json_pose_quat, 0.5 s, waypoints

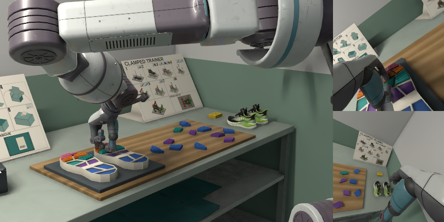R 651 -183 334, 0 0 -100, 100 0 0, 119, tips 21 -14 152, 30 130 154, 6 130 155. L 527 479 53, -1 0 -100, -88 -47 1, 5, tips 24 -40 133, 27 -74 136, 9 -56 78. Base. Camera -872 719 539, 92 -30 -24, -31 -95 0
{"right": {"position": [0.651, -0.183, 0.334], "rotation": [0.001, 0.707, 0.707, 0.000], "gripper": 0.119, "thumb": [0.021, -0.014, 0.152], "index": [0.030, 0.130, 0.154], "middle": [0.006, 0.130, 0.155]}, "left": {"position": [0.527, 0.479, 0.053], "rotation": [0.003, 0.857, -0.515, -0.001], "gripper": 0.005, "thumb": [0.024, -0.040, 0.133], "index": [0.027, -0.074, 0.136], "middle": [0.009, -0.056, 0.078]}, "base": [0.000, 0.000, 0.000]}

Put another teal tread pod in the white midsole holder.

{"right": {"position": [0.651, -0.183, 0.333]}, "left": {"rotation": [0.003, 0.855, -0.519, -0.001], "gripper": 0.010, "thumb": [0.024, -0.037, 0.133], "index": [0.026, -0.078, 0.136]}}
